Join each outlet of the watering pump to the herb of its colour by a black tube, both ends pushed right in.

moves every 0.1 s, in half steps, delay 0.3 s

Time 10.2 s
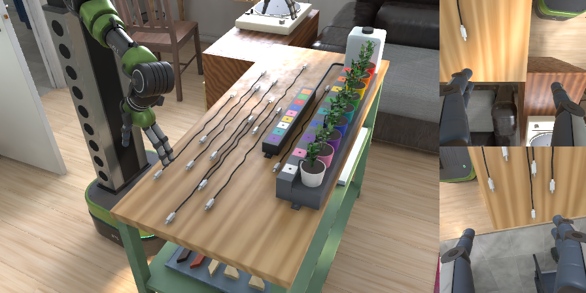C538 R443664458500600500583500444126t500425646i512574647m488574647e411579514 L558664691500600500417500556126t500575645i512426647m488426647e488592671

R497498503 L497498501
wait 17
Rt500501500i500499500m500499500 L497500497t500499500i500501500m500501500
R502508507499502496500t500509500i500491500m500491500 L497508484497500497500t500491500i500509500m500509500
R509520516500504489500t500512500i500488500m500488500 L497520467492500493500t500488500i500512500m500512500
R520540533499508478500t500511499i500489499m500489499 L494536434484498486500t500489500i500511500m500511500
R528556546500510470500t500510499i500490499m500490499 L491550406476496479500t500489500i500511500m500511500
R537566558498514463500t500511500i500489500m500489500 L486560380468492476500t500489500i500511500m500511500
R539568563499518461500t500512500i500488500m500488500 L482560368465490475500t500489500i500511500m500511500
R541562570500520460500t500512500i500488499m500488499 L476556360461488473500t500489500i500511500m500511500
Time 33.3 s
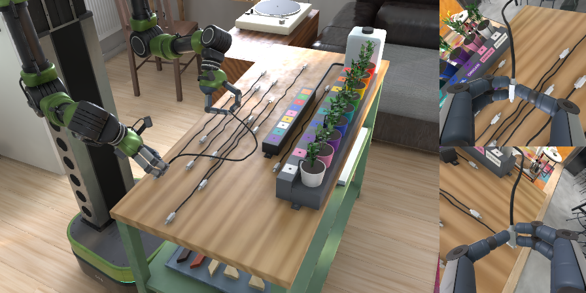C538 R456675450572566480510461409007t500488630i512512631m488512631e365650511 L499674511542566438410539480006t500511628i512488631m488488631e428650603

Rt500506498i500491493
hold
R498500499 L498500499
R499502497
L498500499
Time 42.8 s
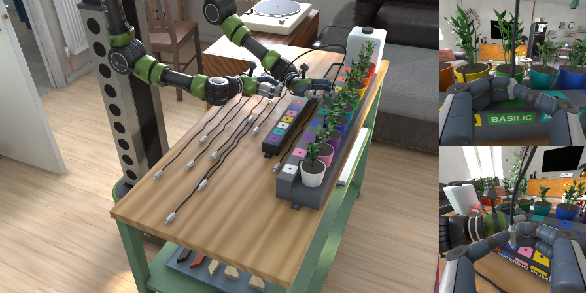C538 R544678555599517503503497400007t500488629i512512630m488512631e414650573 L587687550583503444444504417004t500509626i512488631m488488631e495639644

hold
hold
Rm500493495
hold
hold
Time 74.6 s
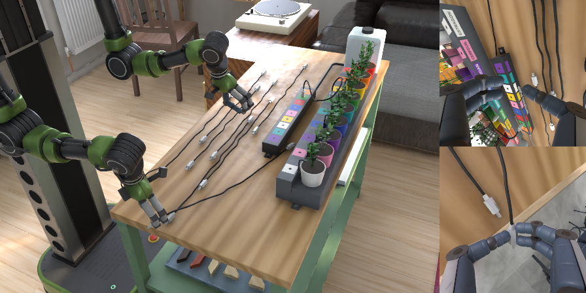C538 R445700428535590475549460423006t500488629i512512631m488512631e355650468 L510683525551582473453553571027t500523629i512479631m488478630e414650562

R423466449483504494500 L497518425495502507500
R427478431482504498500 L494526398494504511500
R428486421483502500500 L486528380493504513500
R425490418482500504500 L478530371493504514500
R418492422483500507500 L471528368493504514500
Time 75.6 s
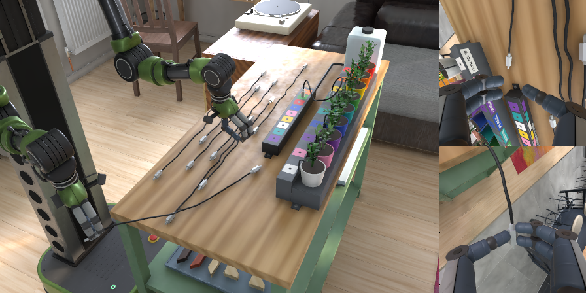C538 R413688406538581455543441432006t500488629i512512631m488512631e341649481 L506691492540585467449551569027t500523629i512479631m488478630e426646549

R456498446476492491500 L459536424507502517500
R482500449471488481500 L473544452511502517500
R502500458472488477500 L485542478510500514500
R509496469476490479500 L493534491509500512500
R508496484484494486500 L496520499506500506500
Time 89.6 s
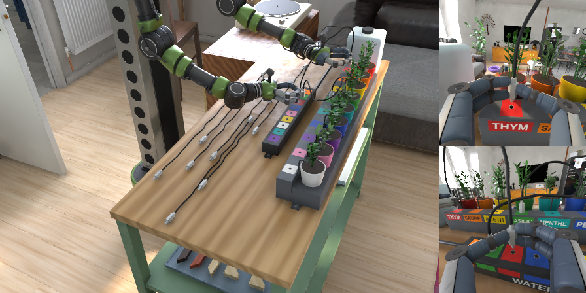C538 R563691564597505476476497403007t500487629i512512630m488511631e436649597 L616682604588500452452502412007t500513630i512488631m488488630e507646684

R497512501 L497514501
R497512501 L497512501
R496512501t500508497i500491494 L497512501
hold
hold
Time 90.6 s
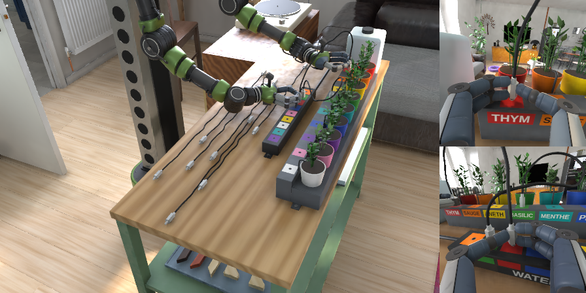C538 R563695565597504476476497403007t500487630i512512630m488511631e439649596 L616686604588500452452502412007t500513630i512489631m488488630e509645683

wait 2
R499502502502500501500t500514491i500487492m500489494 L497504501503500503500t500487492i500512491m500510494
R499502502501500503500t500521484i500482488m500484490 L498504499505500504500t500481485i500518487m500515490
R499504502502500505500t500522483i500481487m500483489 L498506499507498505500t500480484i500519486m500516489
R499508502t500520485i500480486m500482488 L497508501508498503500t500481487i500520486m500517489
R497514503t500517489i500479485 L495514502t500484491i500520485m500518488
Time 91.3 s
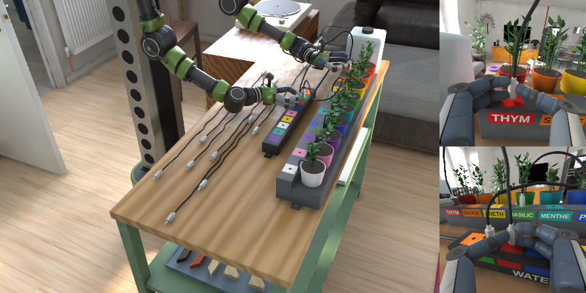C538 R563695565597505476476497403005t500490628i512512631m488512631e439649596 L616687603588501452452503413005t500510627i512488631m488488630e509645683

R495520502m500481487 L494520504504500501500
R492528504 L494528504
R492534504 L494534504
R492536504 L494536504
R492532504t500518485i500481488m500482487 L494532506i500521484m500519486
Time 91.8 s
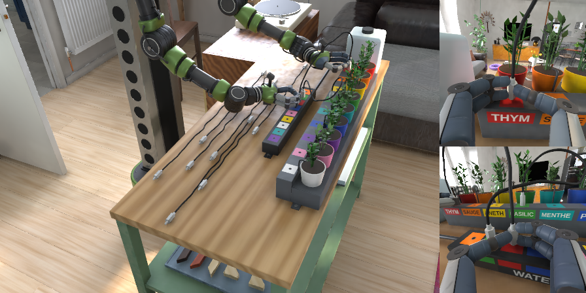C538 R563696565597506476477497403004t500491627i512512631m488512631e439649595 L616687603588503452452505412004t500509627i512488631m488488631e509645683

R492532504 Lt500482486i500519488m500518488
hold
hold
hold
R495516502501500503500t500510494i500490495m500490495 L495516502501500503500t500490493i500510494m500509494
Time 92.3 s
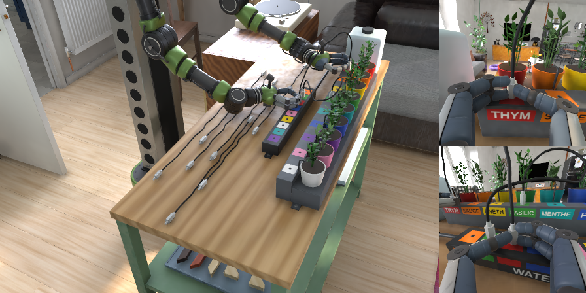C538 R563697565597505476476496403004t500491627i512512631m488512632e441648595 L616688603588502452452505412004t500509627i512488631m488488631e511644682

R497502501500500500500t500500501i500499500m500499500 L497502501500500500500t500499500i500501500m500501500
R497500501t500498500i500501500m500501500 L498500499t500502500i500499500m500499500
R500500500t500497500i500503500m500503500 Lt500503500i500498500m500497500
R498500499t500496499i500504499m500504499 L497500501t500504500i500497499m500496499
R496500501t500493500i500505499m500507499 L494498504t500507501i500494499m500494499
R484496503t500492502m500507500 L486496510t500507502m500494500
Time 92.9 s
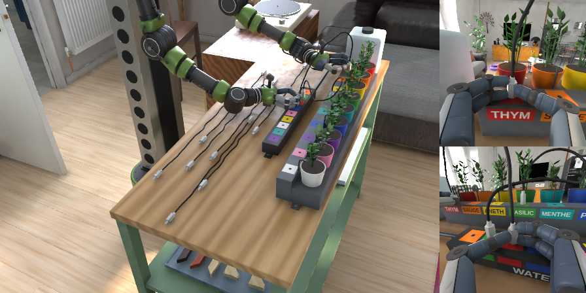C538 R563697565597505476477495403008t500489627i512514632m488513632e439649596 L616688603588502452452505412007t500511627i512486632m488486631e509645682

R472490507t500495502i500502500m500507500 L473492516499500502500t500505502i500497499m500495500
R453476513503500503500t500498502m500505500 L453480525501500503500
R440458519504498508500t500496501i500503500m500505499 L432468535502502505500t500504501i500498500m500495500
R435438521505496515500m500502500 L410462550504502508500m500498500
R436426524505496521500m500500501 L395460560506500508500
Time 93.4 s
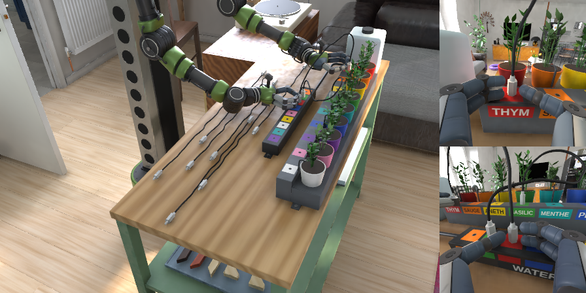C538 R560696565597506476477496403022t500481629i512519631m488521631e435650598 L613688605588503452452505412021t500519629i512481631m488480631e504647685

R443422522503496527500m500499500 L393458566507504505500t500502500m500501500
R450426520500496530500 L407450564506510500500
R460438522493492531500 L440438559513524494500
R470452523486486533500 L476432561521538488500
R479466522480484533500 L502442577536546489500
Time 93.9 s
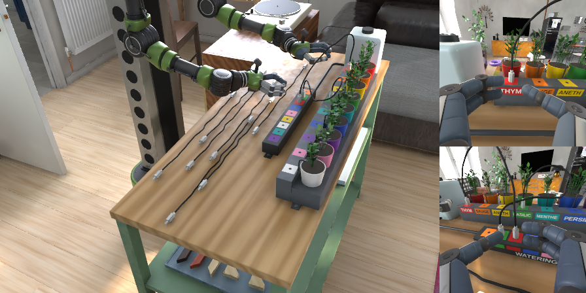C538 R547682570595522480480495402028t500477629i512522631m488522631e419650606 L592679617586509449448507415027t500523629i512479631m488478631e482650698

R481476519477484534500 L515464599546546495500
R480482510475486534500 L515488624556540505500
R477486500477490534500 L511506642559532513500
R473488492478496531500 L504516650559522519500
R474490489482498527500 L497520645554514521500
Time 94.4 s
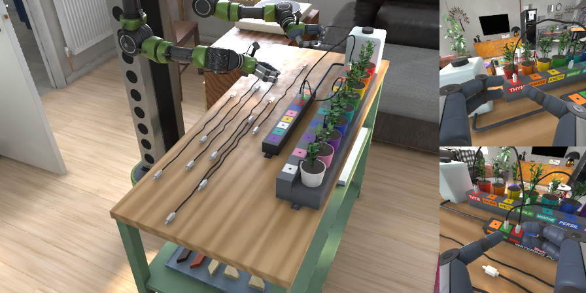C538 R543676574591539485492480402028t500477629i512522631m488522630e416650608 L592670630570519431429526434027t500523629i512479631m488478631e481650698

R479492488486500522500 L495518621544506520500
R484492490490502516500 L493512591533502516500
R489496494 L495506556
hold
R496500499497500501500
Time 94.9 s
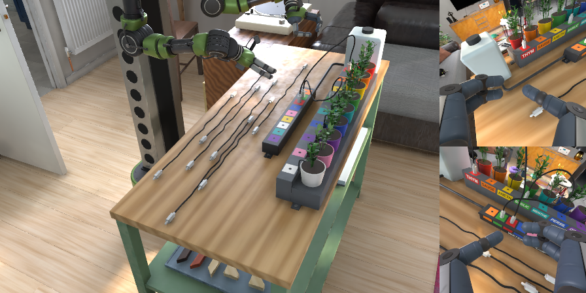C538 R539675572582553480499467406028t500477629i512522631m488522630e417650607 L591674658558551437419535453027t500523629i512479631m488478631e487650698

hold
hold
hold
hold
R497498501
L498500499
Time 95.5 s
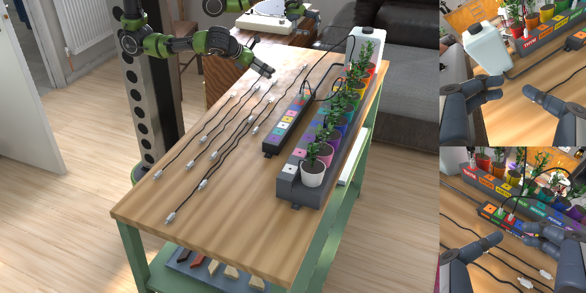C538 R538675571582554479499465406028t500477629i512522631m488522630e417650607 L591675660558553438418535454027t500523629i512479631m488478631e487650698

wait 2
B497498500
B490494501
B479487502
L489494500500500500500 B468480503
L487492500 B459474503
B452470504
B447467505
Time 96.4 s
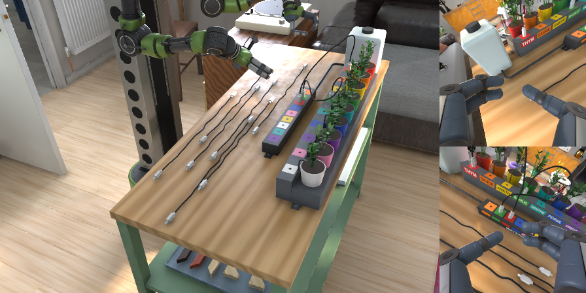C538 R533675572582554480500465406028t500477629i512522631m488522630e408650607 L585676660558554438418534454027t500523629i512479631m488478631e477650698

B445466505
B445466505
B448468504
B453471504
B460475503
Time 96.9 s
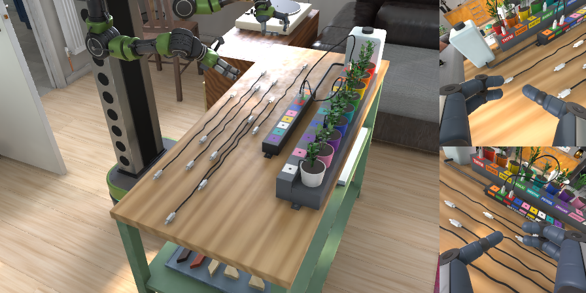C538 R501674572582553481501465406028t500477629i512522631m488522630e377650606 L552675662559554439419535452027t500523629i512479631m488478631e445650698

B469480503
B479487502
B491494501
hold
hold
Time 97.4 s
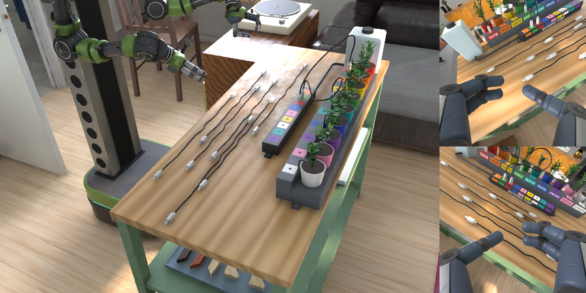C538 R475674573583553482502465406028t500477629i512522631m488522630e354650604 L525674663560553440420535451027t500523629i512479631m488478631e421650698

hold
hold
hold
hold
hold
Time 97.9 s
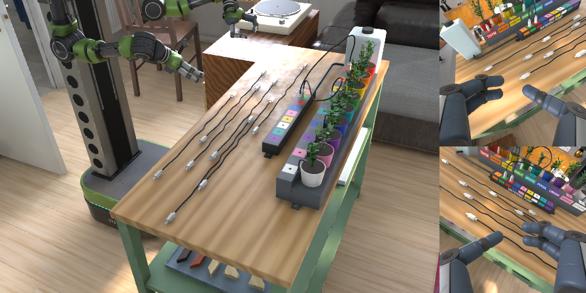C538 R477675573582554482502465406028t500477629i512522631m488522630e354650604 L526675663559554440420534451027t500523629i512479631m488478631e421650698

hold
R503510491494496504500 L504510495506504500500
R508522477486492510500 L507522487515510499500
R512540453472484520500 L511540474530518500500
R520556433460476528500 L519556464543526498500
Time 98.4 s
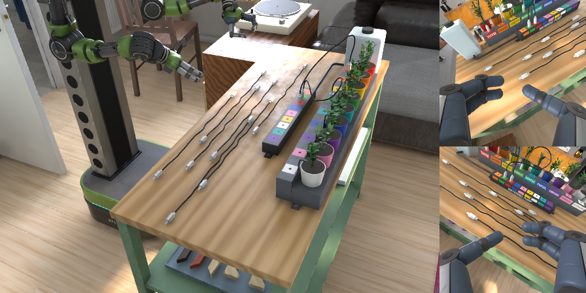C538 R476675573583554482502465406028t500477629i512522631m488522630e354650604 L525675663559554440420535451027t500523629i512479631m488478631e421650698

R520566414453470536500 L526564456552532497500
R517566404451466542500 L528566451559538496500
R509560397453464549500 L528560446561540494500
R502552394458462553500 L526550446564542493500
R492542391463464557500 L524538445565542491500
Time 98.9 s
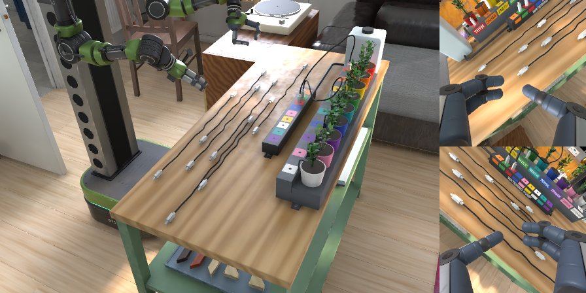C538 R479684562576561480521447418028t500477629i512522631m488522630e367650598 L529685657551567446414544473027t500523629i512479631m488478631e431649696

R484532392466464558500 L523528442563542491500
R478522396473468558500 L521520442560540492500
R476516406482472557500 L520518445556538492500
R478524431491480550500 L515526459547530500500
R485532454500488540500 L510534472534520506500
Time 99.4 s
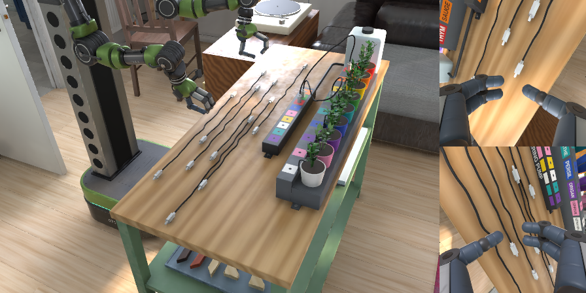C538 R479695541557579478559442444028t500477629i512522631m488522630e386646586 L534695647542584466415550519027t500523629i512479631m488478631e445645687

R489536477504494529500 L504536484522510510500
R493530491506498519500 L500532494513504511500
R494520498 L498520499
hold
hold
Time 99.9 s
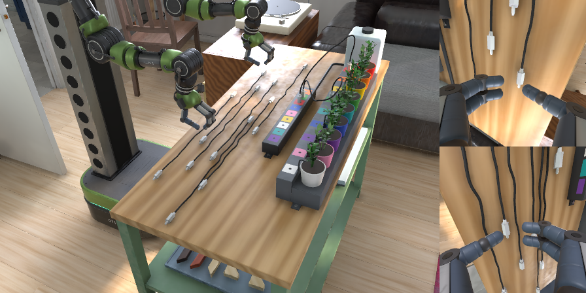C538 R476701529534592480580460455028t500477629i512522631m488522630e398640578 L537701640536592483420540545027t500523629i512479631m488478631e453640679

L497500501
hold
hold
R501510498507498511500 L500510500506500513500
R502520494515498524500 L500522500512500526500
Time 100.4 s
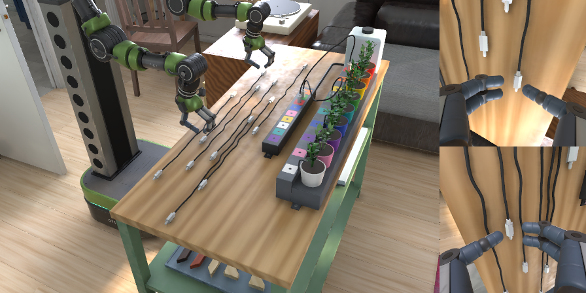C538 R475703529531593481581463454028t500477629i512522631m488522630e399639577 L537703640533593484419537546027t500523629i512479631m488478631e455639678

R503528492520498533500 L503528499515500535500
R503530492522498533500 L503530499516498538500
R501526496519500530500 L503526499514498533500
R498518499515500524500t500504500i500496500m500496500 L497518501512500526500t500496500i500504500m500504500
R495510502511500517500t500505500i500495500m500495500 L495510502508500518500t500495500i500505500m500505500
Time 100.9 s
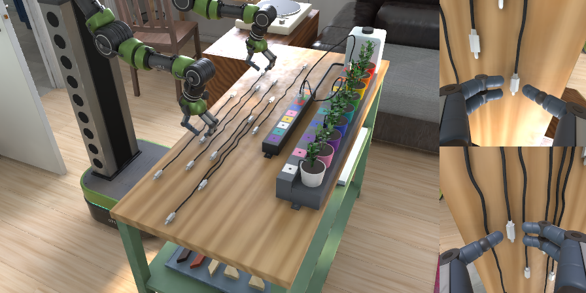C538 R476707528518598489586479453028t500477629i512522631m488522630e409631571 L537707640518598491414521547027t500523629i512479631m488478631e465632673

R494504504507500511500t500505500i500495500m500495500 L494504504506500513500i500505500m500505500
Rt500505500i500495500m500495500 L495500502t500495500i500505500m500505500
Rt500505500i500495500m500495500 Lt500495500i500505500m500505500
Rt500505500i500495500m500495500 Lt500495500i500505500m500505500
Rt500505500i500495500m500495500 Lt500495500i500505500m500505500
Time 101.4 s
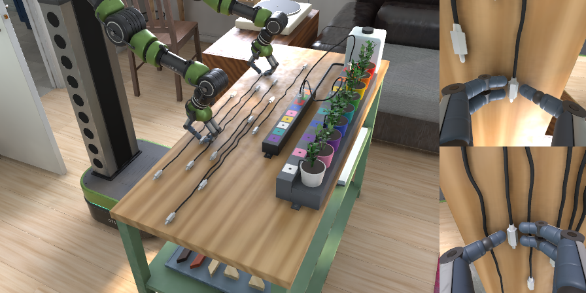C538 R476710528506600497587493452016t500483629i512516631m488516630e420620564 L537710640505600497412506548016t500518629i512484631m488484631e477621668

Rt500499500i500495500m500501500 Lt500501500i500503500m500501500
Rt500502499i500499499m500499499 Lt500497498i500502498m500502498
Rt500504497i500498498m500497498 Li500502498
Lt500495498i500502498m500503498
Rm500497499 Lt500496498m500503499
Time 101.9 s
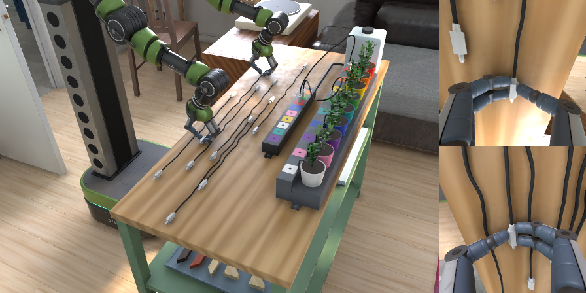C538 R476710528505600497587494452010t500486630i512511631m488513631e420619563 L537710640505600497412506548009t500514629i512489631m488488631e477620668

Ri500497498
Rt500504498 Li500503498
Ri500496498m500497499
R495498502t500505498m500496499
Ri500495497m500496498
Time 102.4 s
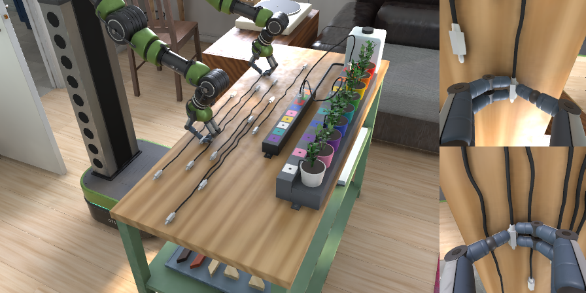C538 R476710528505600497587494452008t500487629i512512631m488513630e420619563 L537710640505600497412506548008t500513629i512488631m488488630e477620668

Rt500506497 Lt500496498i500504498m500504499
Ri500494497m500495498 L496496505
Rt500507497 Lt500495497i500505498m500504498
Ri500493496m500494497
R495496502 Lt500494496i500506497m500505497
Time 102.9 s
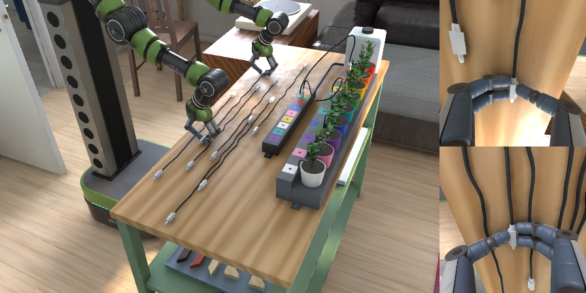C538 R476710528505600497587494452007t500488629i512512631m488512630e420620564 L537710640505600497412506548008t500513629i512488631m488488631e477620668

Rt500506496 L497498501
R498496499499500497500t500507496 L498498499499500497500
R503496497496500492500 L503496499496500492500t500493497i500507496m500506497
R506492496490500486500i500492496 L503490499493500483500
R501480498485500476500i500492495 L502480501488500474500
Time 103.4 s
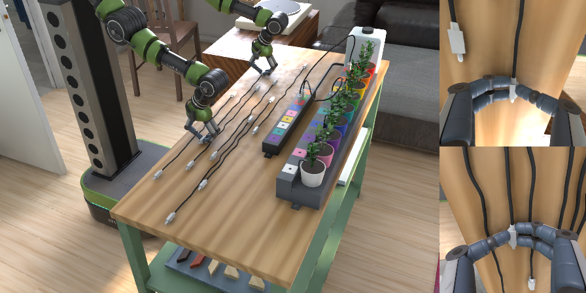C538 R475710528505600497587494452007t500488628i512512631m488512630e420620564 L537710640505600497412506548007t500512628i512488631m488488630e477620668

R492468504482504468500 L492468499482496468500
R481460512486512461500 L478460496474490465500
R472456518494522457500 L463458491467482469500
R466456524506532453500 L450458480456472474500
R463454527516538449500 L440456472447464481500
